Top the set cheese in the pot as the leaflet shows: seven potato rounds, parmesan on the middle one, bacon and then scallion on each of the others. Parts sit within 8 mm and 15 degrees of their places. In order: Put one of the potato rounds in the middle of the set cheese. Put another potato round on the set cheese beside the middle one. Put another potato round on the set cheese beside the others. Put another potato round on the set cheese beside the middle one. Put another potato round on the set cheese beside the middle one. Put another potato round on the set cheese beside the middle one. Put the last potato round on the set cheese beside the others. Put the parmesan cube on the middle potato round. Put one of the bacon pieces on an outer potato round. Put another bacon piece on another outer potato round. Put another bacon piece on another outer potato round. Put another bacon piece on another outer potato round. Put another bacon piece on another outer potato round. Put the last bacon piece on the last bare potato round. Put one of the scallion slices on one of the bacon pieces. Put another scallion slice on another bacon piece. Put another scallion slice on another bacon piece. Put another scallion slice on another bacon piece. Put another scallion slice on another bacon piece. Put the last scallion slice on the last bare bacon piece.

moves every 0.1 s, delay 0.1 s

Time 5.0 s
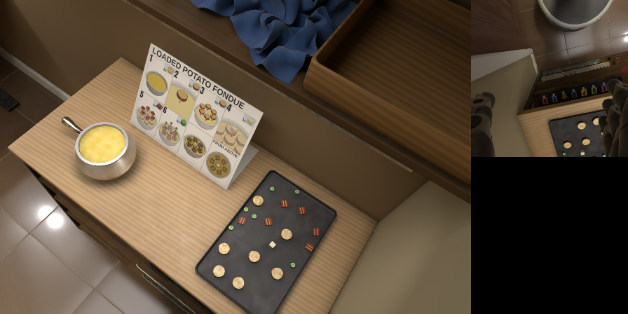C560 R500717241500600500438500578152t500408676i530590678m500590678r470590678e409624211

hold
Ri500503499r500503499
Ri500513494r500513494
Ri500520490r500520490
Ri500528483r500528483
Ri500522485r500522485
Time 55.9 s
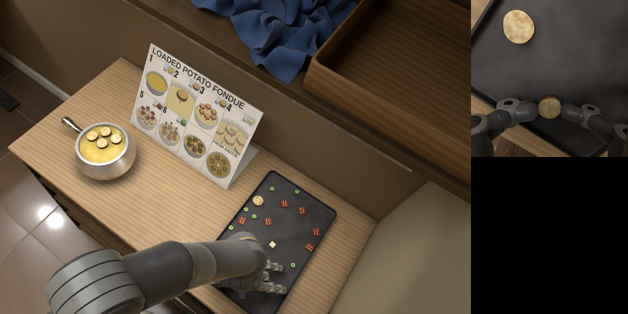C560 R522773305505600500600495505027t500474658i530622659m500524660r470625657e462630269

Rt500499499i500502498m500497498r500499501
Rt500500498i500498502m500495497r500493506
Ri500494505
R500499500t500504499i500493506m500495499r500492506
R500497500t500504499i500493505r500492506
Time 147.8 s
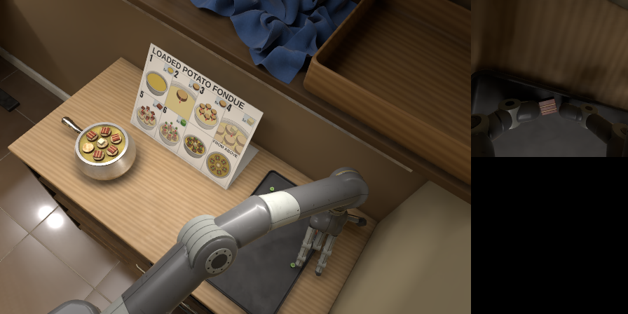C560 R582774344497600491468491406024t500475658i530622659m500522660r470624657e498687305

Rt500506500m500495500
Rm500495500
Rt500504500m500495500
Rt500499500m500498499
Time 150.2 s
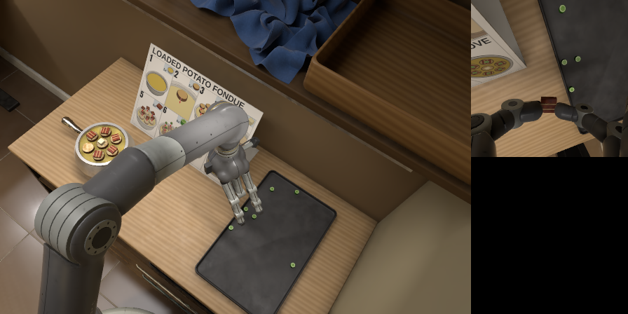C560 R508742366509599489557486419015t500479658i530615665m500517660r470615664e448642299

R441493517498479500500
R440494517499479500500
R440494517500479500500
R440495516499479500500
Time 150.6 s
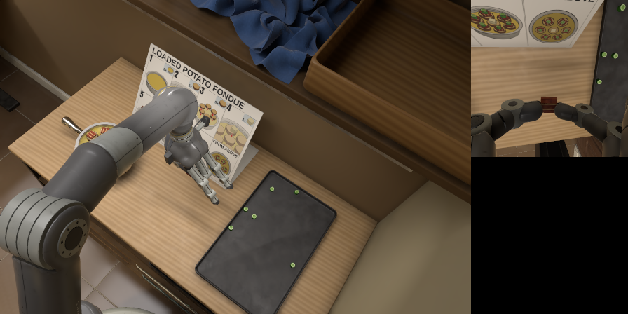C560 R481739374513599491580485442015t500479658i530615665m500517660r470615664e437638295

R441496516499479500500
R441497517500479499500
R440498517500479499500
R440499517500479500500
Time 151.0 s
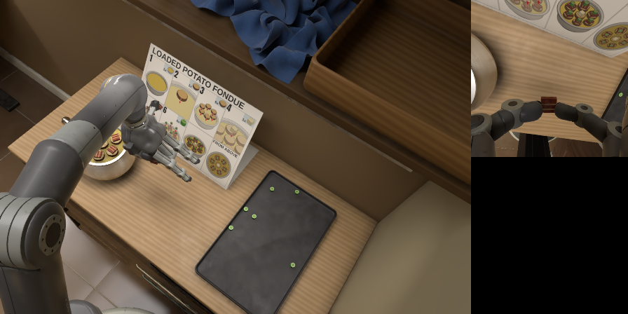C560 R458737381516599495593483468015t500479658i530615665m500517660r470615664e429637293

R441501516500479500500
R441501516500479499500
R440503516500479499500
R442505516500479500500
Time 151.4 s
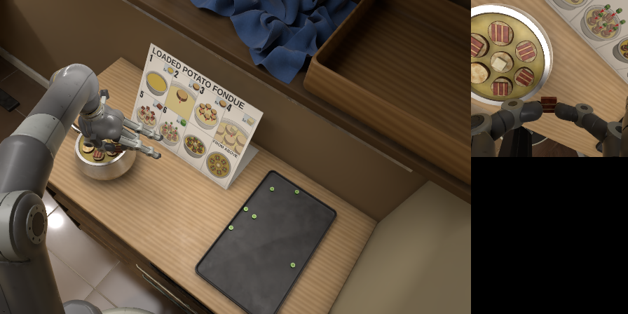C560 R428737390519598500598481504015t500479658i530615665m500517660r470615664e422639295

R448507514501479500500
R457508512501479500500
R471510508501483500500
R484510505501489500500
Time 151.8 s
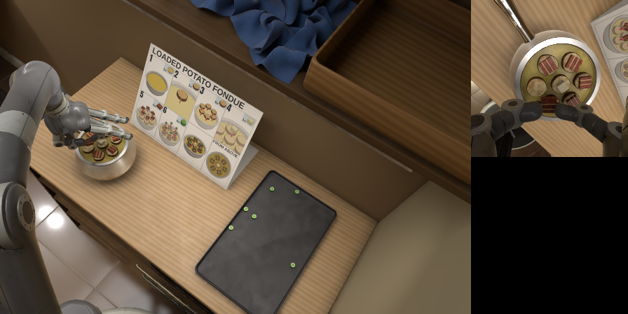C560 R407741396518598506592481535015t500479658i530615665m500517660r470615664e415643299

R493506501501494500500
hold
R501500500
hold
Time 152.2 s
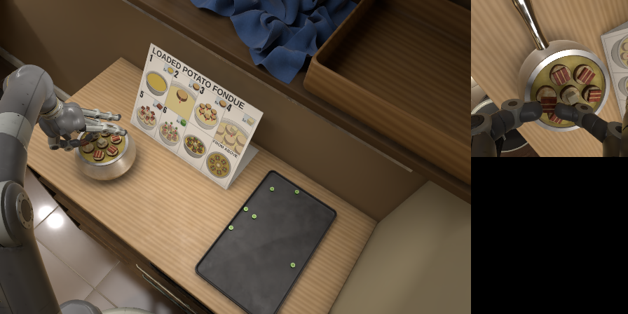C560 R404743397518598509588480542015t500479658i530615665m500517660r470615664e414644300

hold
hold
R501504499
R502509498
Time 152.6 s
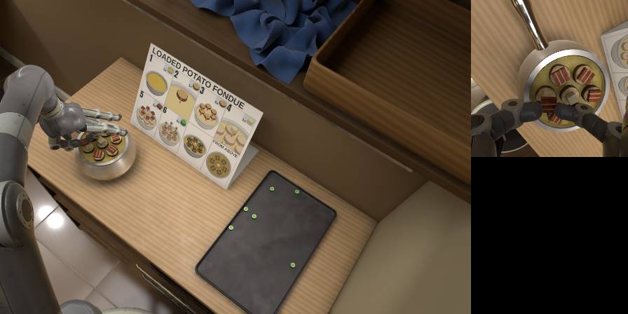C560 R404743397518598509589480542015t500479658i530615665m500517660r470615664e414644300

R502512498
R501511499
R500507500
R500504499
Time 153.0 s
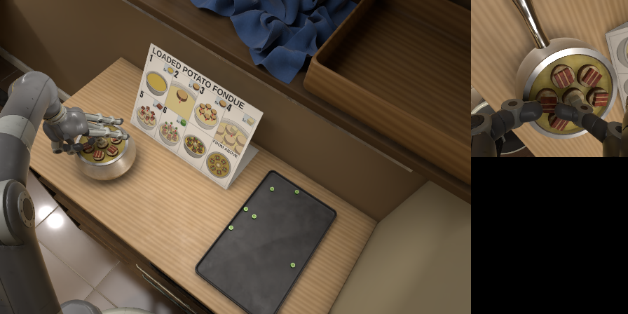C560 R405748397518598509589480542015t500479658i530615665m500517660r470615664e414644301

R500502499
hold
hold
Rt500501500i500502498m500499499
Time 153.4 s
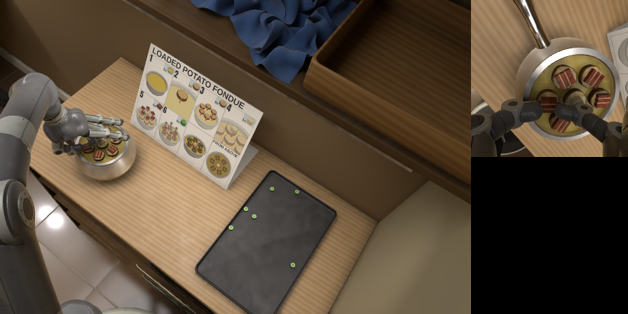C560 R405749397518598509589480542015t500479657i530615665m500517660r470615664e414644301

Rt500500501i500501500m500499500
Rt500498500m500502500
Rt500497500m500503500
Ri500500501
Rt500499500i500505496m500502500r500505497
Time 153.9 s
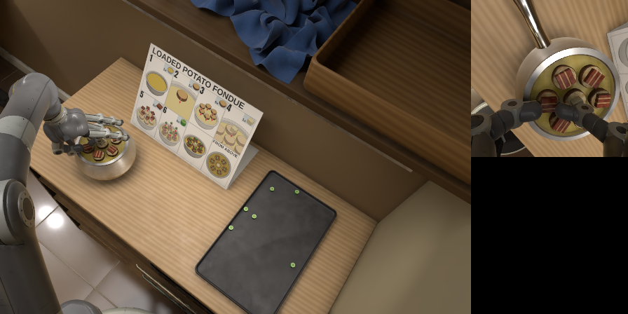C560 R405749397518598509589480542016t500478658i530615665m500518660r470615664e414644301

R501495499i500507495r500507495
R503486497r500507495
R509478491i500505495r500504496
R519474482499500501500i500504496
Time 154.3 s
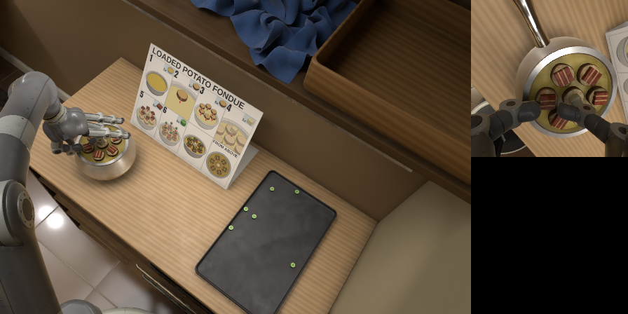C560 R405746396518598509589480542020t500477658i530620661m500520660r470622660e414643300

R532477473i500503497r500501499
R542485467499500501500r500503497
R548493466499499502500r500503497
R551498468r500505496
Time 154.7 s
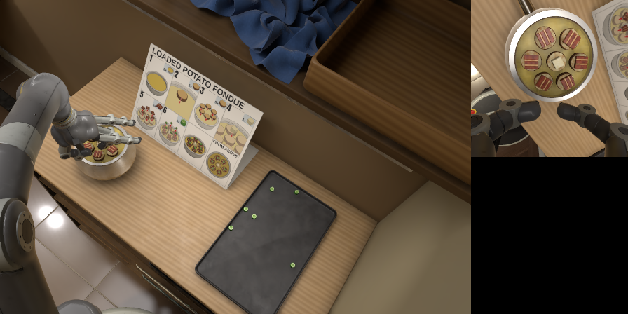C560 R418737385517598509589481542020t500477658i530624657m500520660r470621660e421634288

R553502470498500501500i500501500
R554505473498500501500r500505496
R555508476498500502500r500504497
R557509478r500501498
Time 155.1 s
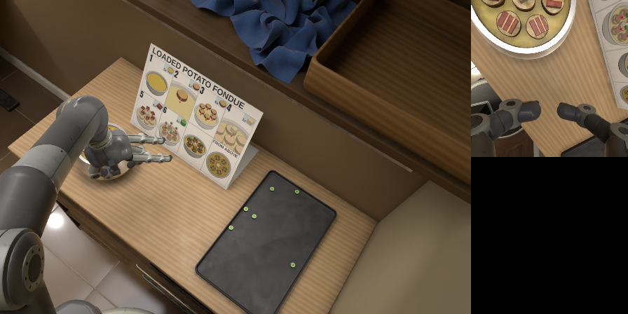C560 R441738371514599507589484543020t500477658i530625656m500520660r470623658e430628277

R557510480499499501500
R556511482499499501500r500501499
R558512485499500501500r500505496
R558514487499500501500r500505496
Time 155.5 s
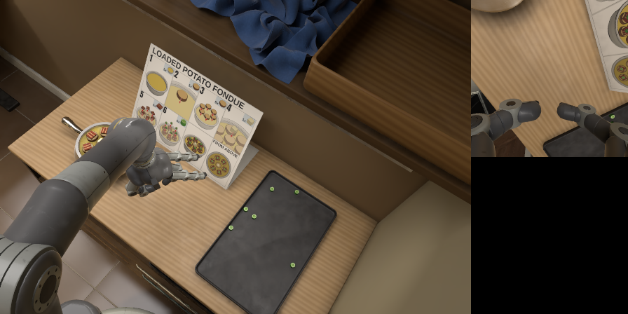C560 R463742363512599506589487545020t500477658i530625657m500520660r470621661e436627274

R558514489499500501500r500502498
R558515490499500501500
R558515493500499501500r500501499
R559516494500499501500
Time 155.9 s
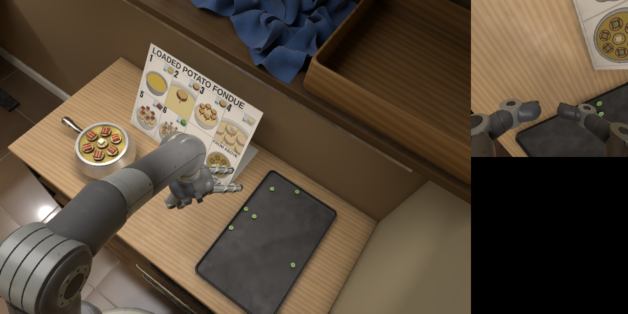C560 R492749356509599504589490545020t500477658i530625657m500520660r470623659e445630279

R559517496500500501500
R558518498499500501500
R553519500499500501500
R546519502500500501500
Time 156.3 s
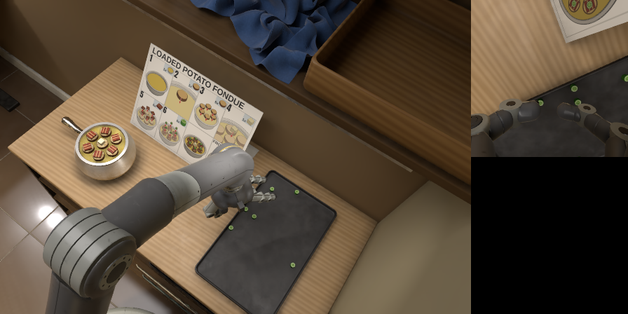C560 R518756354506600503588493546020t500477658i530625657m500520660r470623658e458637287

R534517502500500501500
R521514502
R509510502
hold
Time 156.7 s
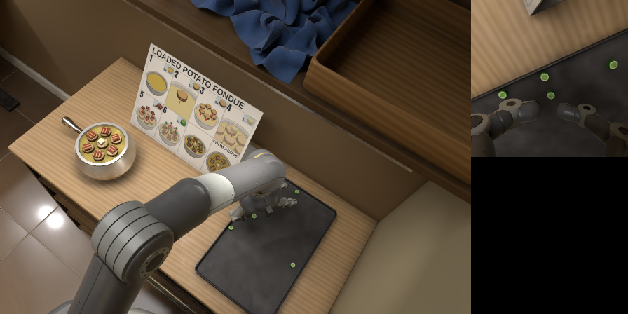C560 R534764355504600502588495547020t500477658i530625657m500520660r470623658e469646293

R500500500
hold
R500500500500499500500
hold
